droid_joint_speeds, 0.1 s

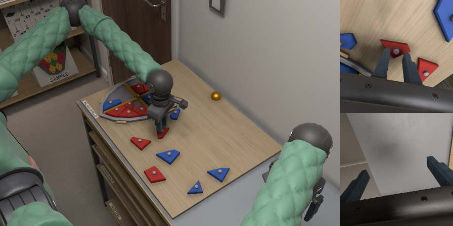R joints -7 114 14 108 114 -87 22, 622 -582 272, 0 0 -100, 0 100 0, 110. L joints 99 29 -99 117 -85 82 19, 626 -21 60, 0 0 -100, -93 -38 0, 25. Torso joints 517. Base. Camera 83 -834 1084, 42 58 -70, 81 -59 -1

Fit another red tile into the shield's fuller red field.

[0.00, 0.00, 0.00, 0.00, 0.00, 0.00, 0.00, 0.00, -0.06, -0.01, -0.04, -0.01, -0.08, -0.04, 0.01, 0.78, 0.001, 0.000, 0.000, 0.00]
